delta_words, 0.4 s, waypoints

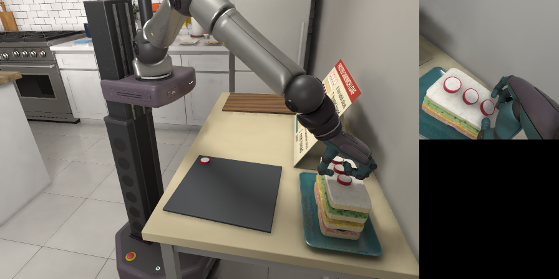R 296 399 527, 0 100 0, 98 0 -20, 27, tips 16 18 107, 16 76 108, 6 43 74, -10 40 66, -22 39 59. Base. Camera 522, -2 47 88, 100 4 0

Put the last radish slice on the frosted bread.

R left 103 up 22 away 41 ccw 14 open 1t500500500i500499500m500500501r500500500l500500500 B500500500
